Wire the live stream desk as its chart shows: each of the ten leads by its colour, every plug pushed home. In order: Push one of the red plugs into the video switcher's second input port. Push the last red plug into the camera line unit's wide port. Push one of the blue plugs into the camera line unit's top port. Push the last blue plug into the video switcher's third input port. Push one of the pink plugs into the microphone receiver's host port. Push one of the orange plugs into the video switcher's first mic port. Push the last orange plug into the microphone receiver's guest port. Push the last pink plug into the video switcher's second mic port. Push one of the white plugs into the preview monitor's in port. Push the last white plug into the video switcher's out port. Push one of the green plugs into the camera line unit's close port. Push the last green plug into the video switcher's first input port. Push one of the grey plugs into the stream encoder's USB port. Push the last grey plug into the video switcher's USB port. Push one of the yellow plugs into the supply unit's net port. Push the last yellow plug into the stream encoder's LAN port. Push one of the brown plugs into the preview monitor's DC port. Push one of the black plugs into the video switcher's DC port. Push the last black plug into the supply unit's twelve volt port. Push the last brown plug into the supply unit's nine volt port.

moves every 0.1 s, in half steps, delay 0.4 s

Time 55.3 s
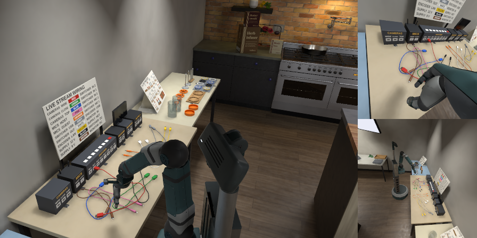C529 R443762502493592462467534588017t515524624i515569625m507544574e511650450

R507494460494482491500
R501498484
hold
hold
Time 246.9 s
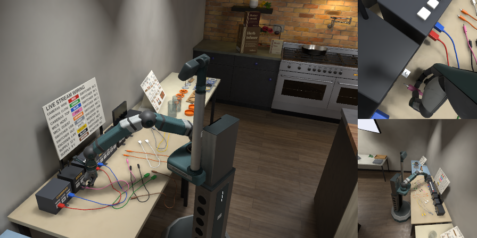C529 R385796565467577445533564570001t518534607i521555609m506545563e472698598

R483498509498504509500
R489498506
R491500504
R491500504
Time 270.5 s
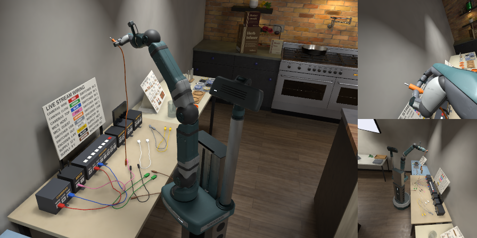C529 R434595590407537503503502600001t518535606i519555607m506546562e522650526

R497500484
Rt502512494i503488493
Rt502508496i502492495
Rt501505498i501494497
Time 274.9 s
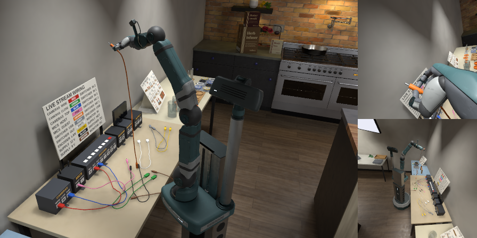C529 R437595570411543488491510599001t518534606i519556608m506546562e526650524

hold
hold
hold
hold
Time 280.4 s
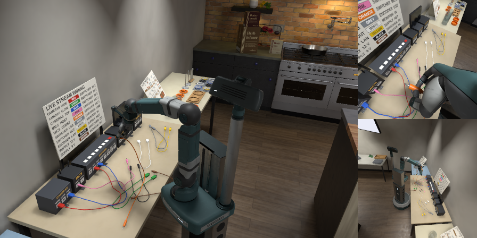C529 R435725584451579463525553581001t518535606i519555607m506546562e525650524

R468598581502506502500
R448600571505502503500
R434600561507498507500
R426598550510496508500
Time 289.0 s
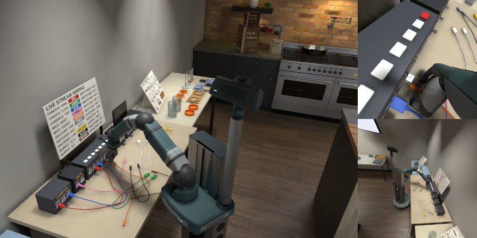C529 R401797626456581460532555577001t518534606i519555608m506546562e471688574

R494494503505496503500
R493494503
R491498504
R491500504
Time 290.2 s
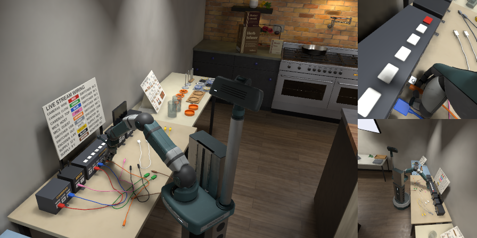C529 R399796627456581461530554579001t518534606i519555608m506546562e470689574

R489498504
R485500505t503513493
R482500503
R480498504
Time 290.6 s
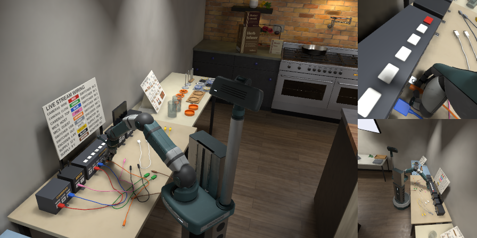C529 R399796627456581461529554579001t517535606i519555608m506546562e470689574

R479496506
R477498508
R477496508502496500500
hold
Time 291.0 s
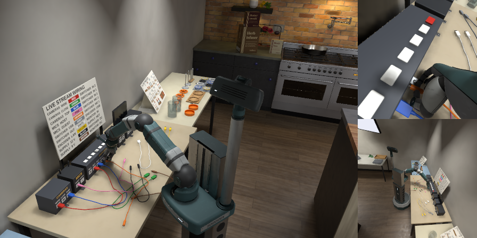C529 R398797628456581460530555578000t516535605i520555607m506546562e469690574

hold
hold
R494498503500500500500t503507497i501492496
R502500500t500501500i500499500
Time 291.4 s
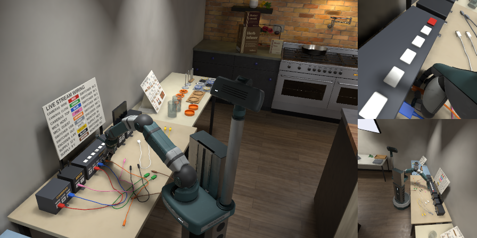C529 R396796628456581460529554579000t514536605i520556608m506546562e469692575

R504500499t500498500i500502500
Rt500496500i500503499
R500500500500500500500t500494500i499508499m500499502
Rt502493501i498508499m500499506
Rt503497501i498506500m500500507
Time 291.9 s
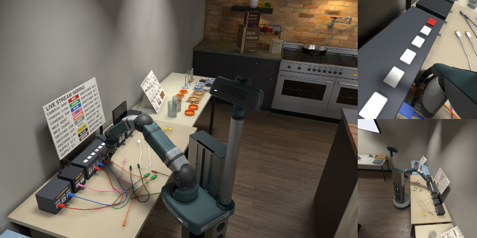C529 R397796628456581461529554579000t514535605i520556608m506546562e469691574

Ri498501500m500500506
R504498499505502505500t502501500m500500506
R510498498508504511500m500499505
R512496498508504511500t501501500
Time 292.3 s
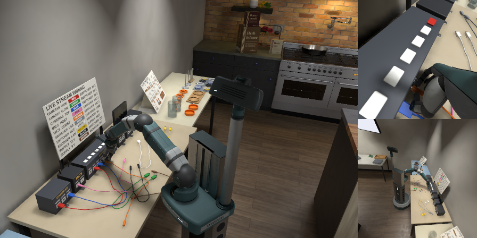C529 R397796628456581461529554579009t514529606i519563607m506545564e469691574

R512496498508504511500
R506500499505504507500
hold
hold
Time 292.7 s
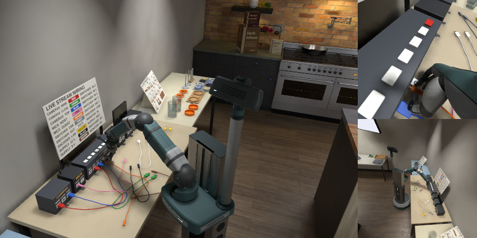C529 R398796628452580464528553580011t517529606i518565607m507544572e470688573

R502500498t500505500i500495500m500500501
R502500498
hold
Ri500495500
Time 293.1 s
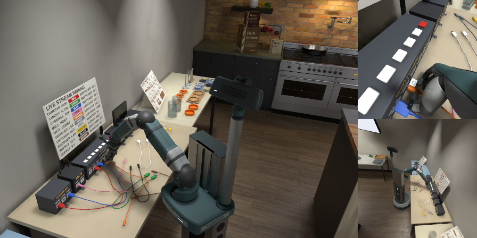C529 R399796628447579468528551581010t517529606i518565608m507544574e472686572

Ri500495500
Rt500501500
Rt501503500i501495500
Rt501502498i501497498m500500499
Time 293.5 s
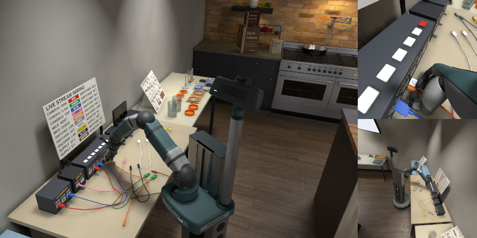C529 R399796628448579468528551581003t517534607i518560608m507544574e472686572

Rt501507495i501492495m500500497
Rt502513491i503488491
Rt502515491i503487491m500500497
Rt502516491i503486491m500500497
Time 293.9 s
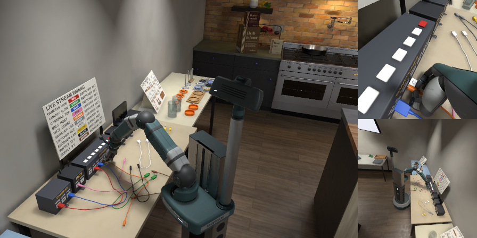C529 R399796628448579468528551581001t517534607i519556609m507544574e472686572

Rm500500497
Rm500500497
Rm500500497
hold
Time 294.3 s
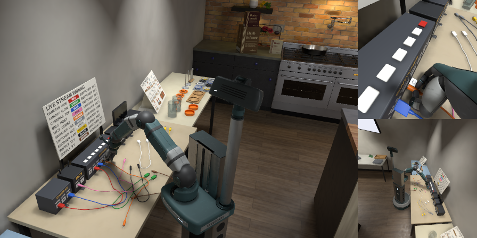C529 R399796628448579468528551581001t518534606i519556608m507544571e472686572

Rm500500497
R500500502
R500498502m500500497
R496498503
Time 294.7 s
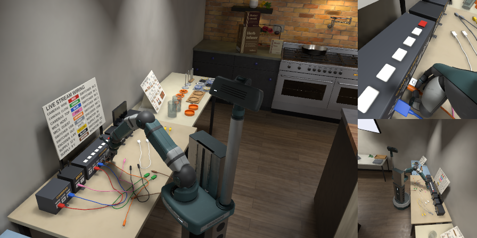C529 R399796628448579468528551581001t518534607i519556608m507544567e472686572

R493500503
R489500504m500501499
R485500505500498500500
R483500507
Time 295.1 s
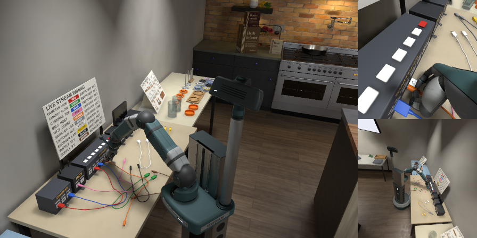C529 R399796628448579468528551581001t518534607i519556608m507544564e472685572

R483498507
R483498507
R483500507
hold
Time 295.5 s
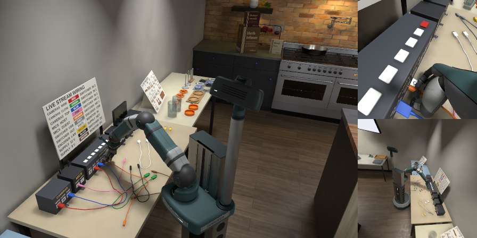C529 R398796628448579467527551581001t516534606i519556608m507545563e471687573

R489500504
hold
hold
hold
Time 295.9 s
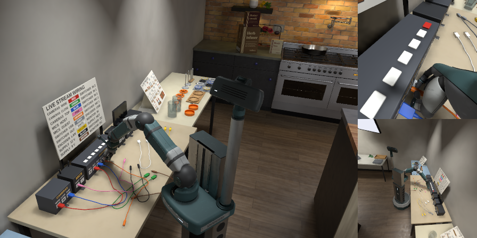C529 R396796629448579467527551581001t515535606i519556608m507545563e470688573

R498498502t503508496i501492496
R502500500t500501500i500499500
R504500499t500498500i500502500
Rt500495501i500504499
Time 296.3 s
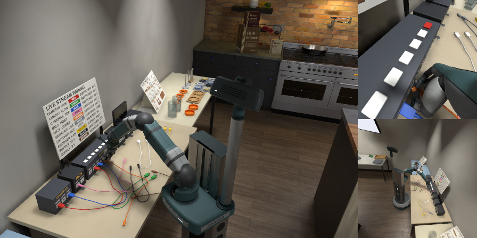C529 R396796629448579467527551581001t515535606i519556608m507545563e470688573

Rt500493501i499509499m500499503
Rt501494501m500499506
Rt502499500i499505500
Rm500500506
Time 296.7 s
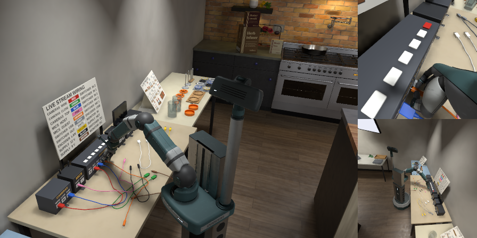C529 R396796629448579468527551582002t515534606i519557609m507545563e471687573

R507504495t502502499m500500506
R512506490500502500500
R511504492
hold
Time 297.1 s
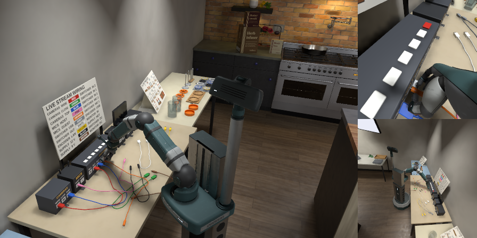C529 R396796629448579468527551582011t516528607i518565608m507544568e471687573

hold
hold
Rt500504500i500495500
R498500500
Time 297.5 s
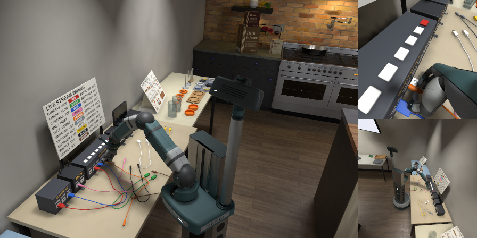C529 R398797628447579468528551581010t517529606i518565608m507544574e471686572

hold
Rt500502500i501495500
Rt500497500i500495500
Ri500495500
Ri500497500
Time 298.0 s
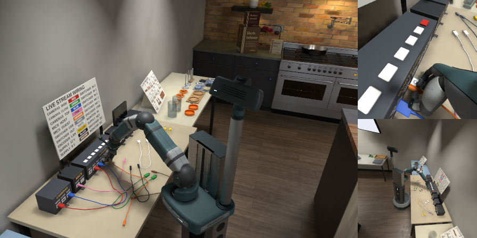C529 R398797628448579468528551581005t517532606i518561608m507544574e471686572

Rt501505498i501496497m499500499
Rt501512495i502491494m500500497
Rt502516493i503488492
Rm500500497
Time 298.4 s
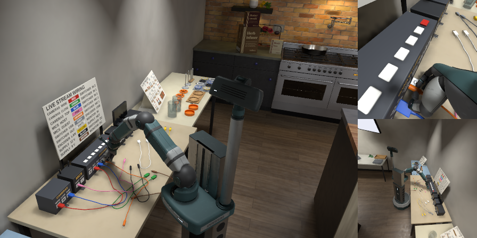C529 R398797628448579468528551581004t517531606i518556608m507544574e471687572

Rt502514494i503487493m500500497
Ri503487492m500500497
Rm500500497
Rt502513493i503486491m500500497
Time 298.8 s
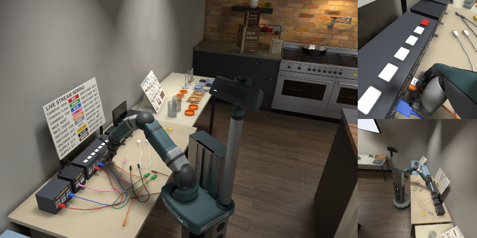C529 R398797628448579468528551581000t518534605i519555607m507544571e471687572

R500498500
Rm500500497
R500498498
hold
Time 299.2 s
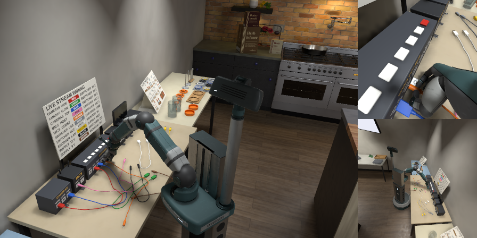C529 R398797628447579468528551581000t518535606i519555608m507544568e471687572

R496498501m500501498
R492498501500498500500
R488498502
R485498505
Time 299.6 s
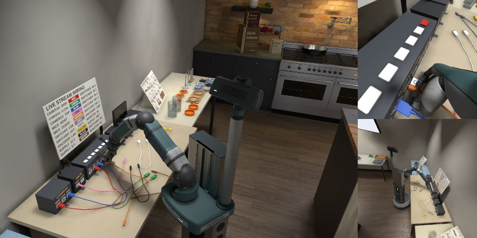C529 R398797627448579468528552581000t518535606i519555608m507544564e471686572

R483498505
R481498506
R481500506
R483498505
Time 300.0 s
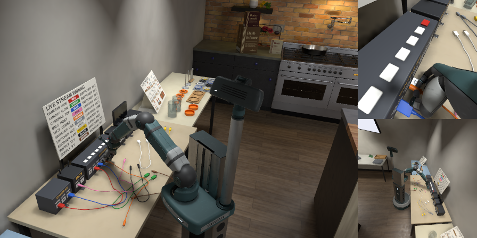C529 R397797628448579467527552581000t517535606i519556608m507545563e471687573

R483498505
hold
hold
R494500501t502507497i501493496
